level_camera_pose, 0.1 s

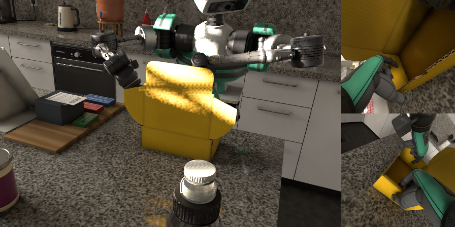R -35 427 888, 4 100 -1, 97 -4 -23, 0, tips 17 36 124, 17 53 124, 7 45 63, -10 43 56, -22 42 50. L 156 427 854, 45 89 -5, 24 -6 97, 56, tips 15 2 124, 19 -94 126, 6 -44 74, -10 -40 66, -27 -83 109. Base. Camera 474, 2 40 92, 100 -5 0
R491607472504600499597496477000t500500500i500500500m500500500r500500500l500500500 L539607464545589495524494597056t500500500i500500500m500500500r500500500l500500500 B500500500

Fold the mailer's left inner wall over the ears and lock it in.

R491610472504600500597497477000t502533484i505473485l501499501 L540608463545589495523494597056i497499499
